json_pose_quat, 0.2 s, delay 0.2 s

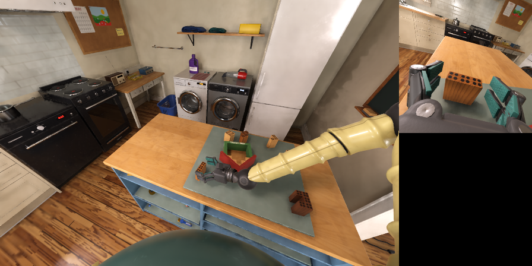R 546 114 96, 27 90 -34, 96 -28 0, 97. Base. Camera 132 22 698, 74 20 -65, 26 -97 0
{"arm": {"position": [0.546, 0.114, 0.096], "rotation": [0.345, -0.655, -0.489, -0.462], "gripper": 0.097}, "base": [0.000, 0.000, 0.000]}

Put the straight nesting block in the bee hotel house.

{"arm": {"position": [0.548, 0.114, 0.135], "rotation": [0.290, -0.710, -0.437, -0.470], "gripper": 0.091}}
